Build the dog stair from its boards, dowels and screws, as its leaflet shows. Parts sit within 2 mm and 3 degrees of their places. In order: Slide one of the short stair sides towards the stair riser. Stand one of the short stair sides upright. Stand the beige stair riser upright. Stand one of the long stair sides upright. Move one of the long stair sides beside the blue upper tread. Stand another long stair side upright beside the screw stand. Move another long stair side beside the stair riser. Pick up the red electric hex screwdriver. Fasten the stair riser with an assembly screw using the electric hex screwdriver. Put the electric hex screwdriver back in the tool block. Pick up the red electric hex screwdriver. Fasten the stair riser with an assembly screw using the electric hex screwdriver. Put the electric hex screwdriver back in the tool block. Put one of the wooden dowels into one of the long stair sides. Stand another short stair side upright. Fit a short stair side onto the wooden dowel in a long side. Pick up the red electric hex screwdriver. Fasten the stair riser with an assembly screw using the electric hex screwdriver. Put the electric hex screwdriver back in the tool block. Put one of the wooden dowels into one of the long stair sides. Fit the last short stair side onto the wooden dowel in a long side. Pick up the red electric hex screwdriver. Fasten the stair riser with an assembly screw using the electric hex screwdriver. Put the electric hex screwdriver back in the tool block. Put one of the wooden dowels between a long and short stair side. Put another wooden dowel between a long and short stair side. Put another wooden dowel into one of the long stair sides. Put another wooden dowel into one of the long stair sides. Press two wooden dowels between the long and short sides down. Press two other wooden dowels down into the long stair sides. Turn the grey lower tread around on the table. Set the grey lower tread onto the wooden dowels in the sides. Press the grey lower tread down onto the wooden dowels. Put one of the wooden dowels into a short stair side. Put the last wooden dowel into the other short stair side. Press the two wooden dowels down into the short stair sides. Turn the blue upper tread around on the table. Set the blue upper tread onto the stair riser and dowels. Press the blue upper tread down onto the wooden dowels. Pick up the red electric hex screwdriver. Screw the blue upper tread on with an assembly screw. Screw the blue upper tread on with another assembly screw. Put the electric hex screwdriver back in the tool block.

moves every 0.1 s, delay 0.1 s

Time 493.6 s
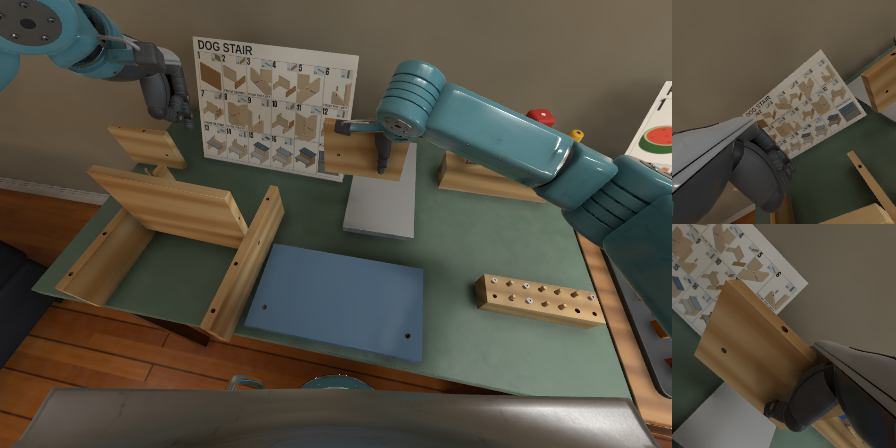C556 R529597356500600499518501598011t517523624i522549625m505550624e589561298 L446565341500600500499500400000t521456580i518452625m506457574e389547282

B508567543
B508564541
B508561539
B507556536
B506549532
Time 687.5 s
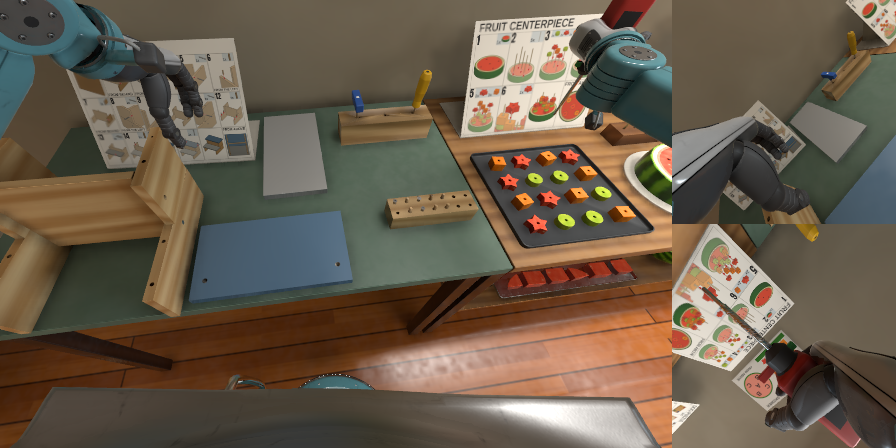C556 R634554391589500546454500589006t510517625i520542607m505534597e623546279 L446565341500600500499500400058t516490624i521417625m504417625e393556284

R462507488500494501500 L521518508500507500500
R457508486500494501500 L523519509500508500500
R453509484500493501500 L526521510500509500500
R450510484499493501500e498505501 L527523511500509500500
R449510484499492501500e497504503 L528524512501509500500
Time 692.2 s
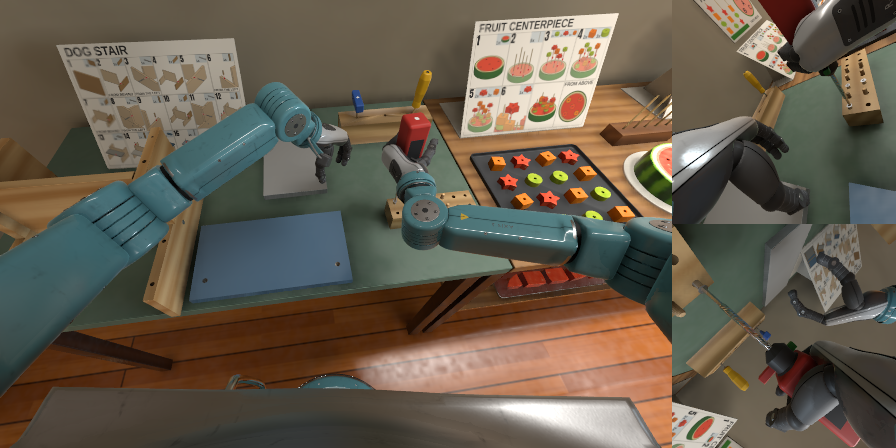C556 R547592365560502580420498560006t509517625i520542607m505534597e603572286 L503612365500600501439500421058t516490624i521417625m504417625e434572298

hold
R500503500
R500504500
hold
hold
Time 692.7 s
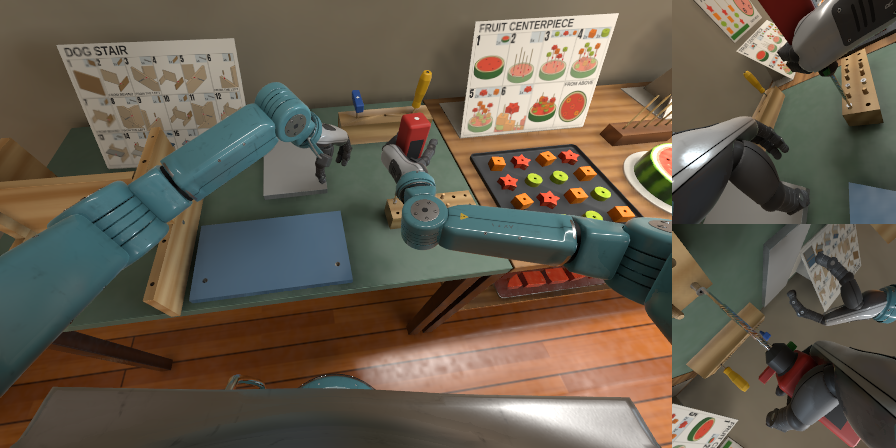C556 R547592365560503580420497560006t508517625i520542607m505534597e603572286 L503612364500600501439500421058t516490624i521417625m504417625e434572298

hold
hold
hold
hold
hold
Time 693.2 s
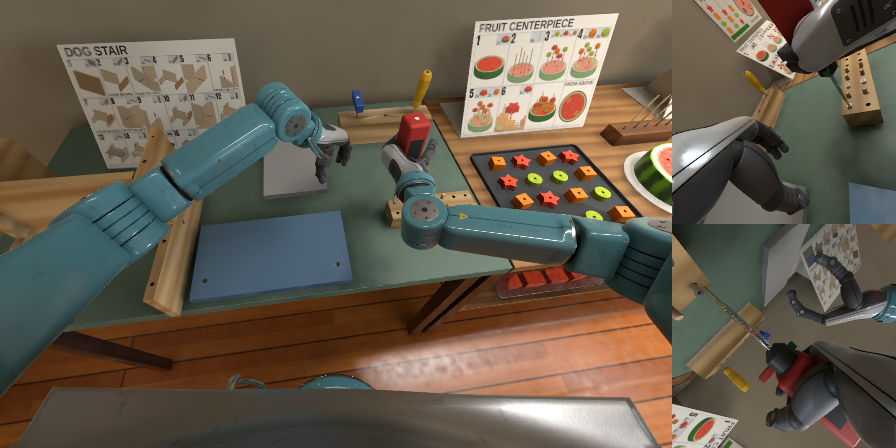C556 R547592365560503580420497560006t509517625i520542607m505534597e603572286 L503612365500600501439500421058t516490624i521417625m504417625e434572298

R501503499
R501502499
hold
hold
R501501500
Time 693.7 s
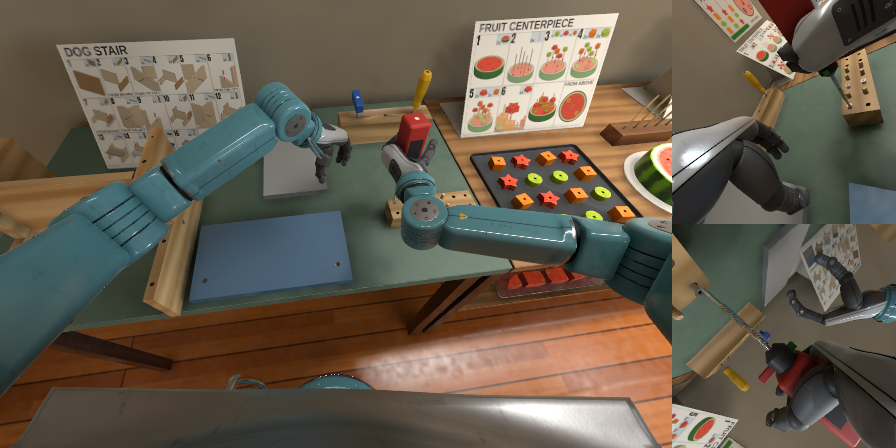C556 R547592365560503580420497560006t509517625i520542607m505534597e603572286 L503612364500600501439500421058t516490624i521417625m504417625e434572298

hold
hold
hold
hold
R500499500
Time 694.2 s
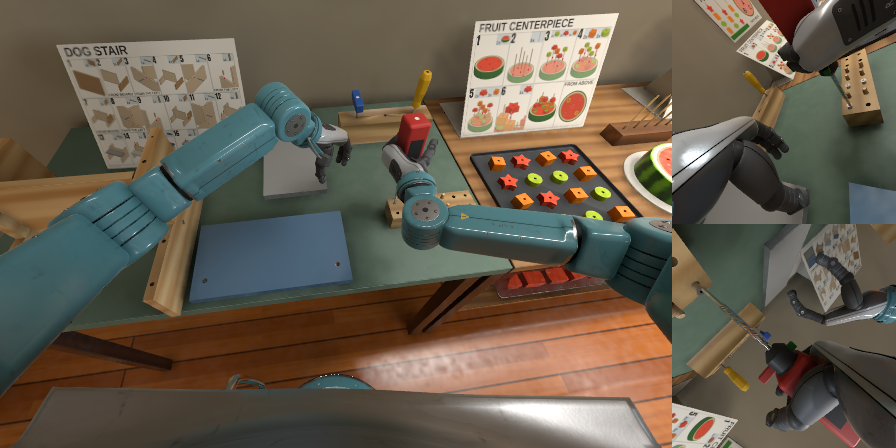C556 R547592365560503580420498560006t509517625i520542607m505534597e603572286 L503612364500600501439500421058t516490624i521417625m504417625e434572298

R500497500
R500494500
R500491500
R500488500
R500486500500500500500
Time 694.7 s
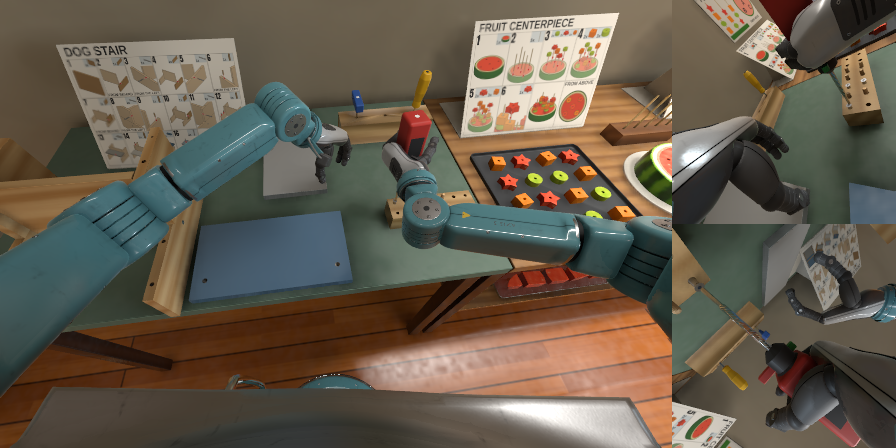C556 R547590365560502580420498560006t509517625i520542607m505534597e603571286 L503612364500600501439500421058t516490624i521417625m504417625e434572298

R500484500
R500482500
R500480500
R500481500
R500483500
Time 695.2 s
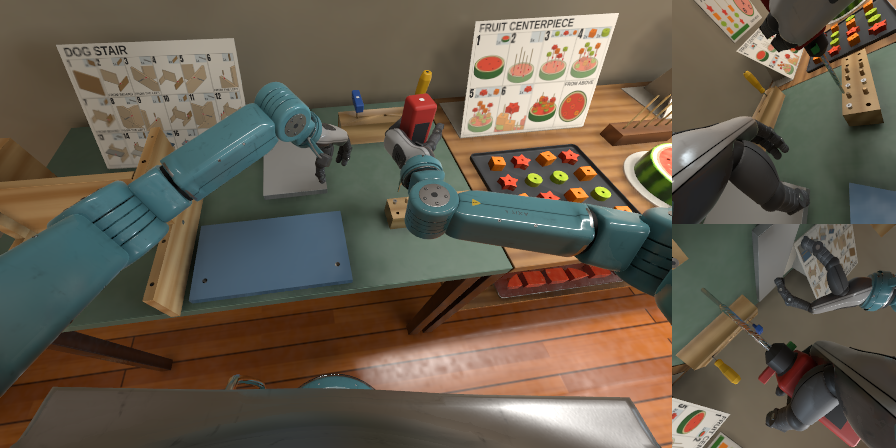C556 R547582365560502580420498560006t509517625i520542607m505534597e605569287 L503612364500600501439500421058t516490624i521417625m504417625e434572298

R500486500
R500490500
Re501495502
hold
hold
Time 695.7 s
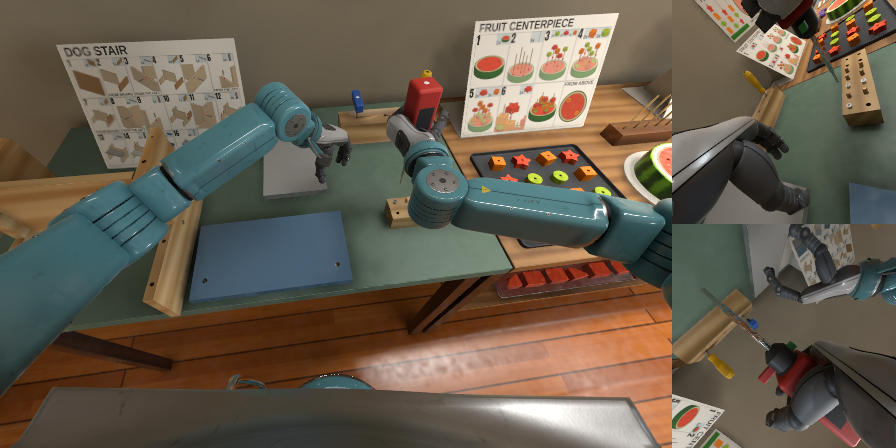C556 R547576365560502580420498560006t509517625i520542607m505534597e605566288 L503612364500600501439500421058t516490624i521417625m504417625e434572298

hold
R500511500
R500523500
R499529500
R499527500
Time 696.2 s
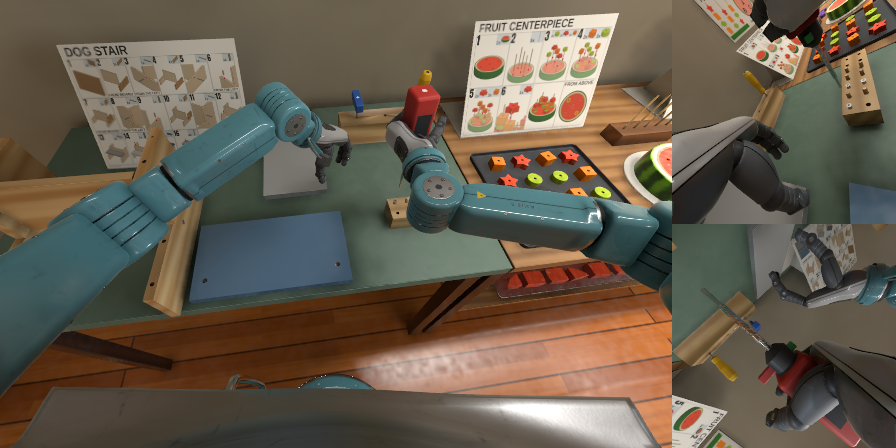C556 R547581365560502580420498560006t509517625i520542607m505534597e605568287 L503612364500600501439500421058t516490624i521417625m504417625e434572298

R500522500
R500516500
R500508499
Re500498502
hold
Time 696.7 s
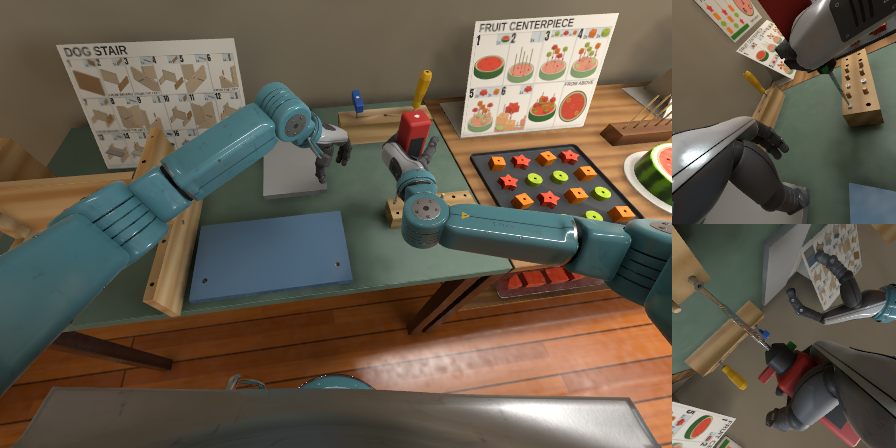C556 R547591365560502580420498560006t509517625i520542607m505534597e603573285 L503612364500600501439500421058t516490624i521417625m504417625e434572298

hold
hold
R499499501
hold
hold
hold
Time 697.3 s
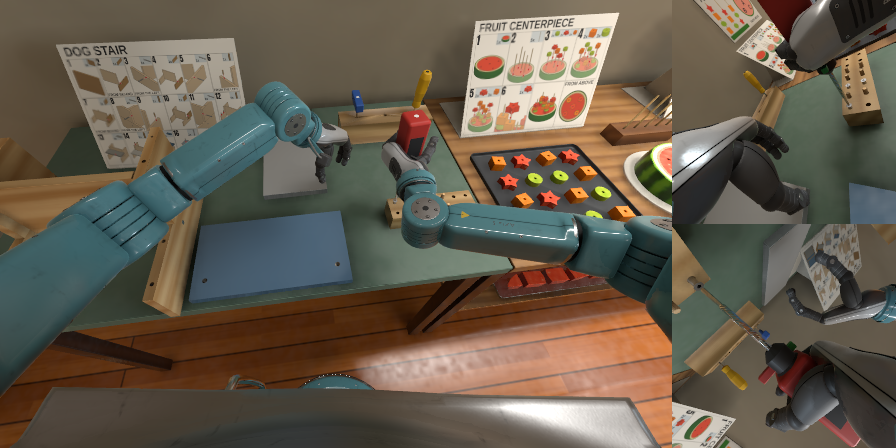C556 R547591365560502580420498560006t509517625i520542607m505534597e603572286 L502612364500600501439500421058t516490624i521417625m504417625e434572298

R500500500
R500501500
R500502500
R499502500
R499502500
R500502499
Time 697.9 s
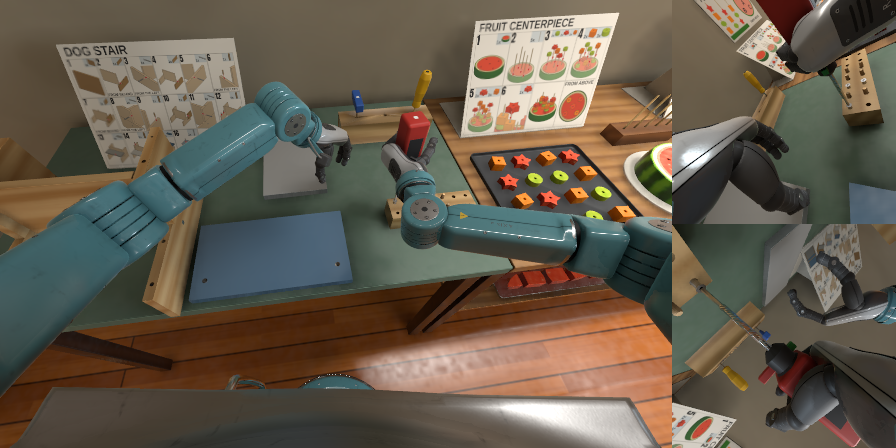C556 R547592365560502580420498560006t509517625i520542607m505534597e603572286 L502612364500600501439500421058t516490624i521417625m504417625e434572298

R500502499
R500503500
R500504500
hold
hold
